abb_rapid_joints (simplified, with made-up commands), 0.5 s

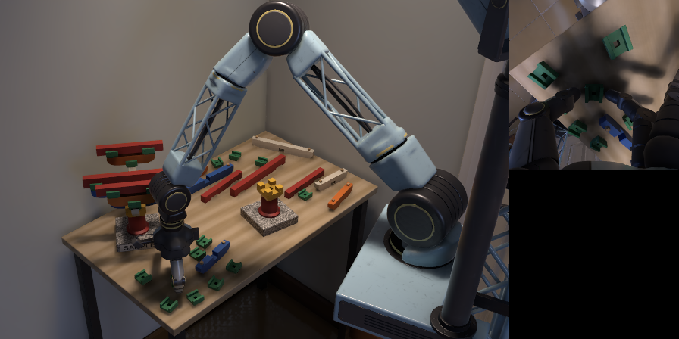R joints 10 46 30 115 -47 32 104, 635 133 29, 1 -3 -100, 64 -77 3, 44, tips 0 -36 175, 30 123 158, 0 31 176, -30 123 159. Torso joints 469. Camera -102 1186 1226, 36 -74 -56, -89 -45 1
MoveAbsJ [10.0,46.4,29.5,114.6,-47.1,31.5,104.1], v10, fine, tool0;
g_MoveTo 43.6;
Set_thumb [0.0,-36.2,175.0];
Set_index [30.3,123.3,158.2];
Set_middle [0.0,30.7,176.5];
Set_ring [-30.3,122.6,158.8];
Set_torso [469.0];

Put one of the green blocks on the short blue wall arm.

MoveAbsJ [9.4,46.7,28.8,114.7,-47.6,30.7,104.6], v20, fine, tool0;
g_MoveTo 13.1;
Set_thumb [0.0,-27.6,174.2];
Set_index [30.3,120.4,160.3];
Set_middle [0.0,21.2,174.5];
Set_ring [-30.3,120.8,160.0];
